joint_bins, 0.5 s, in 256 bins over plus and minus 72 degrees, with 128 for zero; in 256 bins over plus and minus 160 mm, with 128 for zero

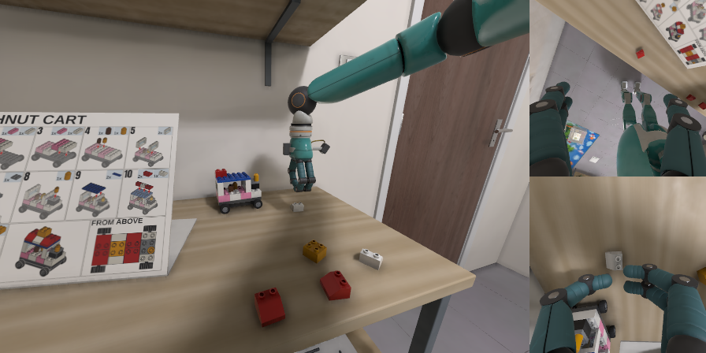R joints 77 96 -77 96 99 -70 -129, 440 -482 65, -1 0 -100, -83 56 0, 13, tips 0 -16 130, 12 15 131, -12 15 130. L joints 112 71 -59 98 110 -111 149, 456 220 342, 0 0 -100, 0 -100 0, 126, tips 0 75 145, 12 -74 147, -12 -74 147. Torso joints 448. Base. Head -46 15. Camera 170 -67 238, 67 -69 -27, -72 -70 0

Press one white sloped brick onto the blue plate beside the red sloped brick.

123 125 127 127 126 134 128 28 128 128 128 128 128 128 128 128 128 128 128 128 128 128 128 128 255 128 128 128 128 128 128 128 128 128 128 128 128 128 128 128
